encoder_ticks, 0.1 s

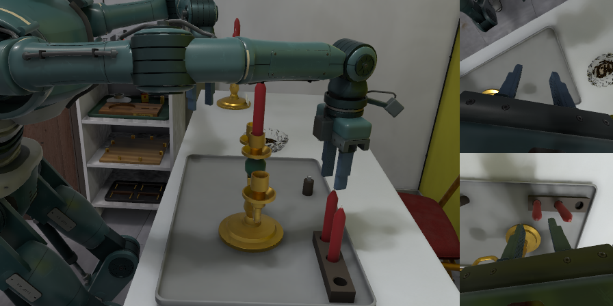R joints 100 27 -106 48 -75 87 9, 622 -271 166, 0 1 -100, 18 -98 -1, 40. L joints 98 29 -89 111 -81 92 -143, 389 70 191, 0 0 -100, 71 70 0, 48. Torso joints 328. Base. Camera 372 -948 519, 8 91 -41, 100 -7 4
3181,2354,836,2590,1192,3033,2147,40,3168,2380,1036,3310,1123,3099,417,48,328,0,0,2048

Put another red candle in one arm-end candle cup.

3169,2355,835,2591,1189,3022,2149,40,3168,2380,1036,3309,1123,3099,416,48,328,0,0,2048
